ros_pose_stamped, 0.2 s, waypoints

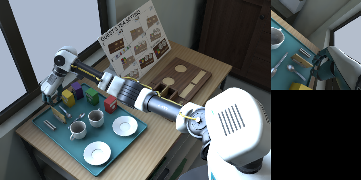R 521 -658 100, 7 -12 -99, 87 50 0, 16, tips 15 31 125, 23 62 125, 7 62 125, -10 40 66, -21 39 60. Base. Camera 442 270 1061, -21 -66 -72, -95 31 -1
pose: {position: {x: 0.5213, y: -0.6575, z: 0.0997}, orientation: {x: 0.499, y: 0.864, z: -0.033, w: 0.059}}
gripper: {position: 0.0160}
thumb: {thumb_x: 0.0149, thumb_y: 0.0311, thumb_z: 0.1248}
index: {index_x: 0.0235, index_y: 0.0623, index_z: 0.1251}
middle: {middle_x: 0.0067, middle_y: 0.0619, middle_z: 0.1255}
ring: {ring_x: -0.0095, ring_y: 0.0402, ring_z: 0.0656}
little: {little_x: -0.0211, little_y: 0.0394, little_z: 0.0596}
base: {forward: 0.0000, left: 0.0000, turn_left: 0.000}

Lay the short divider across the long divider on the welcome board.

pose: {position: {x: 0.5212, y: -0.6572, z: 0.0997}, orientation: {x: 0.499, y: 0.864, z: -0.034, w: 0.059}}
gripper: {position: 0.0162}
thumb: {thumb_x: 0.0149, thumb_y: 0.0312, thumb_z: 0.1248}
index: {index_x: 0.0235, index_y: 0.0624, index_z: 0.1251}
ring: {ring_x: -0.0095, ring_y: 0.0403, ring_z: 0.0650}
little: {little_x: -0.0209, little_y: 0.0394, little_z: 0.0597}
